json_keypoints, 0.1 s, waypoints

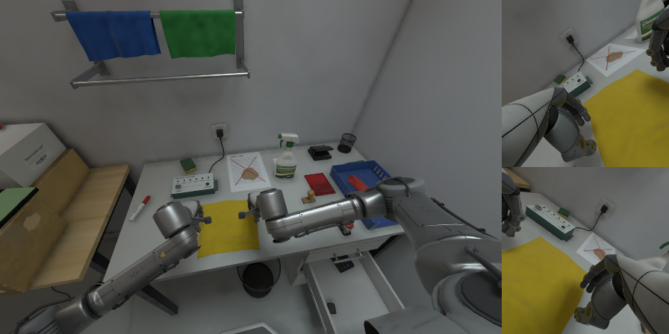R 531 -110 816, -3 5 -100, 100 1 -3, 36, tips 14 25 134, 24 77 135, 7 77 135, -11 77 132. L 534 105 817, -3 -5 -100, -100 3 3, 35, tips 14 -25 134, 25 -77 135, 7 -77 135, -11 -77 132. Base. Head -11 43. Camera 136 -17 1455, 72 -15 -68, -20 -98 0
{"right": {"points": [534.7, -115.3, 935.8, 503.1, -110.2, 816.8, 559.2, -109.6, 815.2], "thumb": [14.3, 24.5, 134.0], "index": [24.5, 76.8, 135.4], "middle": [6.5, 76.8, 135.4], "ring": [-11.3, 77.5, 131.5]}, "left": {"points": [538.3, 111.1, 936.8, 506.7, 105.8, 817.9, 561.9, 104.0, 816.1], "thumb": [14.4, -25.2, 134.0], "index": [24.5, -76.7, 135.4], "middle": [6.6, -76.6, 135.1], "ring": [-11.2, -77.2, 131.6]}, "base": [0.0, 0.0, 0.000], "head": [-0.200, 0.749]}

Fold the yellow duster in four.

{"right": {"points": [535.5, -108.1, 937.2, 507.6, -111.2, 817.2, 563.1, -104.6, 817.1], "thumb": [14.1, 24.4, 134.0]}, "left": {"points": [539.0, 102.7, 938.3, 511.1, 106.5, 818.5, 565.7, 98.4, 818.2], "thumb": [14.5, -25.6, 134.0]}, "base": [0.1, 0.0, 0.001], "head": [-0.210, 0.746]}
